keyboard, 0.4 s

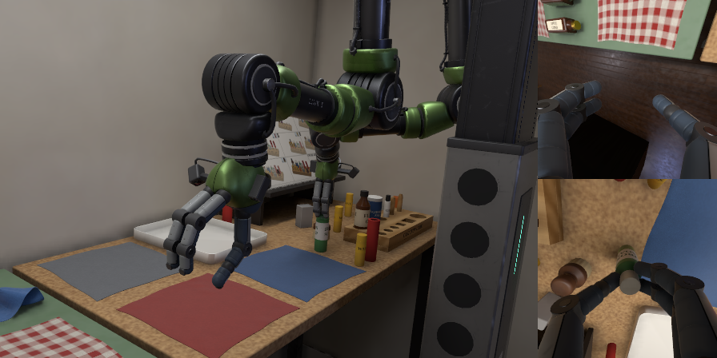R 167 312 1230, 0 100 0, -36 0 -93, 14, tips 0 -15 145, 12 16 146, -12 17 146. L -69 224 557, -32 86 -40, 53 52 67, 60, tips 0 39 145, 12 -38 146, -12 -38 146. Base. Camera 1226, 1 19 98, 100 -6 0

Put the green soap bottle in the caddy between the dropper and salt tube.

R> a1 r24 x14
